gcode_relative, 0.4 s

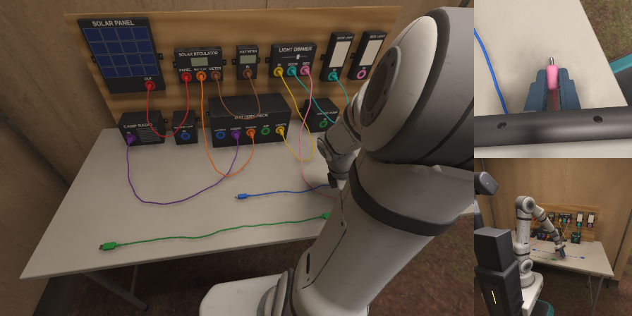R 308 -260 35, -18 -47 -87, -94 34 1, 13. Base. Head -8 44. Camera 5 138 550, 71 -10 -70, -14 -99 0

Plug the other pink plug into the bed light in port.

G91 G1 X26.1 Y-37.4 Z84.7 A2.4 B6.0 C19.7 S0.0
